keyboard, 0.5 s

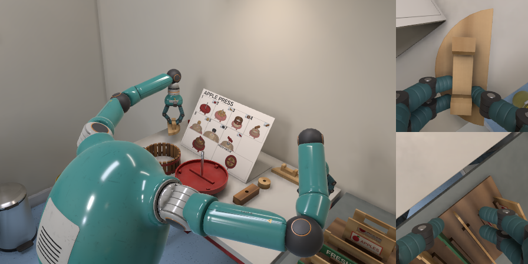R 418 705 868, 32 94 12, 91 -34 23, 38, tips 0 -29 145, 12 27 147, -12 27 147. L -97 797 1530, 0 99 -11, -99 -1 -11, 14, tips 0 16 144, 12 -16 145, -12 -16 145. Base. Camera 882, 2 49 87, 100 -4 0

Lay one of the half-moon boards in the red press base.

L> a17 r20 s55 k1 e44 x14
